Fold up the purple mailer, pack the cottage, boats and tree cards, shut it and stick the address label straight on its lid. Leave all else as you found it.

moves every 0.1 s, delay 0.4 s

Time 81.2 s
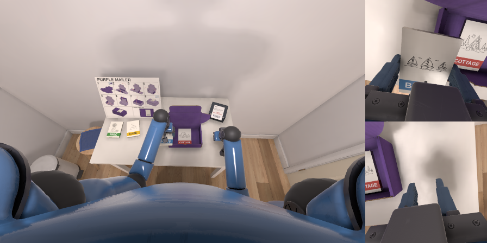C560 R552697334500594534600500500037e553654235 L474703341499600503600501500088e450652263

L518500504
hold
hold
hold
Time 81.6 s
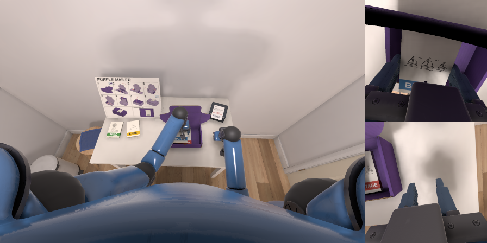C560 R552697334500594534600500500037e553654235 L497705346499600503600501500088e460649274

hold
L501513502500499500500
L501526504
L500533504
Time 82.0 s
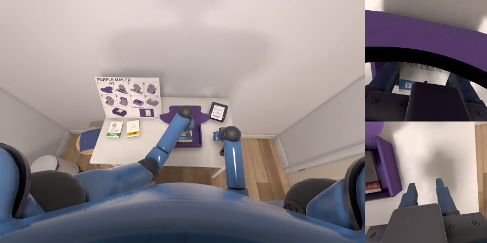C560 R552697334500594534600500500037e552654235 L502705347500600503600500500088e462648276

L500534502
L499524500
L500512500501500500510
L500505500
